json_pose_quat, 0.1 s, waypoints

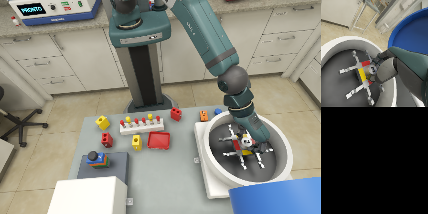R 716 338 150, 3 -1 -100, 88 47 2, 26, tips 16 25 124, 24 67 126, 6 66 125. Base. Camera 900 64 669, -60 2 -80, 15 99 -8
{"arm": {"position": [0.716, 0.338, 0.150], "rotation": [0.016, 0.514, 0.858, 0.001], "gripper": 0.026, "thumb": [0.016, 0.025, 0.124], "index": [0.024, 0.067, 0.126], "middle": [0.006, 0.066, 0.125]}, "base": [0.000, 0.000, 0.000]}

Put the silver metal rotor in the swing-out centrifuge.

{"arm": {"position": [0.716, 0.338, 0.144], "gripper": 0.012, "thumb": [0.018, 0.044, 0.119], "index": [0.022, 0.054, 0.123], "middle": [0.006, 0.059, 0.122]}, "base": [0.000, 0.000, 0.001]}
